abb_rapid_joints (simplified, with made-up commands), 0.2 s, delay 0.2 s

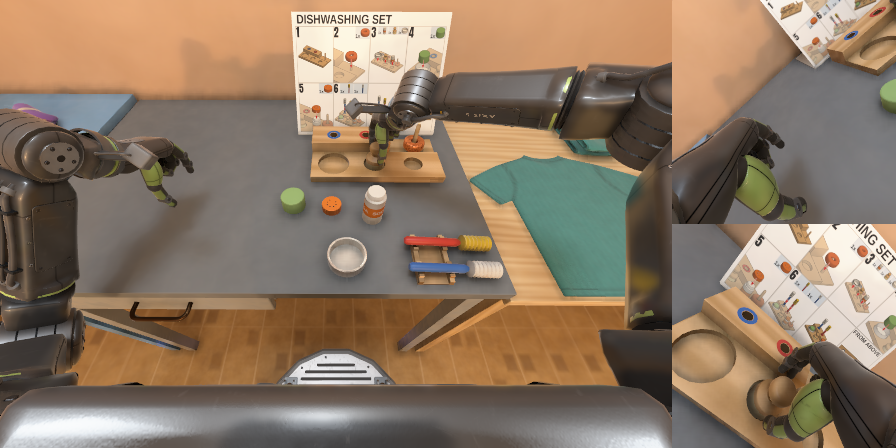R joints 104 28 -114 86 -112 52 -115, 617 -108 902, 3 0 -100, 99 10 3, 58, tips 15 10 125, 23 83 126, 6 83 125, -10 40 66, -22 39 60. L joints 26 43 4 126 47 -101 18, 451 316 948, 11 -1 -99, -99 10 -11, 48, tips 15 -4 124, 15 -90 126, 6 -44 74, -10 -40 66, -21 -39 60. Torso joints 349. Base. Head 0 54. Camera 95 1 1307, 58 0 -82, 0 -100 0
T_ROB_R: MoveAbsJ [104.0,27.8,-113.5,85.9,-112.2,52.1,-115.1], v10, fine, tool0;
T_ROB_R: g_MoveTo 58.0;
T_ROB_R: Set_thumb [15.2,10.2,124.7];
T_ROB_R: Set_index [23.4,83.2,125.8];
T_ROB_R: Set_middle [6.4,83.2,125.3];
T_ROB_R: Set_ring [-9.6,40.1,65.7];
T_ROB_R: Set_little [-21.7,38.9,59.6];
T_ROB_L: MoveAbsJ [26.3,43.1,4.0,126.0,47.4,-101.0,18.3], v10, fine, tool0;
T_ROB_L: g_MoveTo 47.8;
T_ROB_L: Set_thumb [14.8,-3.9,124.1];
T_ROB_L: Set_index [15.4,-89.7,125.7];
T_ROB_L: Set_middle [6.4,-43.8,73.8];
T_ROB_L: Set_ring [-9.9,-40.0,66.0];
T_ROB_L: Set_little [-21.1,-38.7,60.0];
Set_torso [349.1];
Set_base [0.0,0.0,0.0];
Set_head [-0.1,54.5];

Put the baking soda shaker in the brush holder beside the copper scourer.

T_ROB_R: MoveAbsJ [104.8,27.9,-113.1,85.9,-111.1,52.8,-115.9], v20, fine, tool0;
T_ROB_R: g_MoveTo 70.6;
T_ROB_R: Set_thumb [15.3,3.6,124.2];
T_ROB_R: Set_index [23.4,90.2,124.8];
T_ROB_R: Set_middle [6.3,90.1,125.3];
T_ROB_R: Set_ring [-9.6,40.1,65.8];
T_ROB_R: Set_little [-21.5,38.9,59.7];
T_ROB_L: g_MoveTo 47.7;
T_ROB_L: Set_thumb [15.0,-3.6,124.1];
T_ROB_L: Set_index [15.4,-89.9,125.8];
T_ROB_L: Set_middle [6.4,-43.8,73.2];
T_ROB_L: Set_ring [-10.0,-40.0,65.9];
T_ROB_L: Set_little [-20.8,-38.7,60.0];
Set_base [0.2,-0.1,0.0];
Set_head [0.0,54.4];
